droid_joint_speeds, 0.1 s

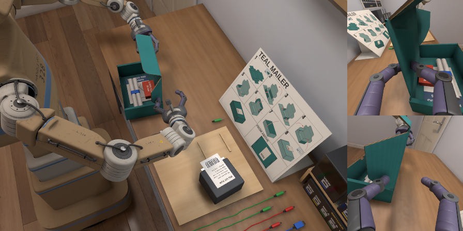R joints 70 47 -96 66 -11 54 134, 502 -193 890, 17 94 -28, 97 -12 20, 62, tips 0 -39 146, 0 40 147. L joints 69 22 -88 47 -22 52 132, 535 45 889, 9 -96 -25, -99 -5 -13, 1, tips 0 16 143, 0 -2 142. Torso joints 459. Base. Camera 224 -897 1910, 21 50 -84, 91 -40 -1

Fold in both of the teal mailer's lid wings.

[-0.12, 0.18, 0.13, 0.69, 0.02, -0.73, 0.11, 0.50, 0.000, 0.000, 0.000, 0.000, 0.000, 0.000, 0.00, -0.01, 0.00, -0.02, 0.00, 0.01, 0.00, 1.00, 0.000, 0.000, 0.000, 0.000, 0.000, 0.000, 0.000, 0.000, 0.000, 0.00]
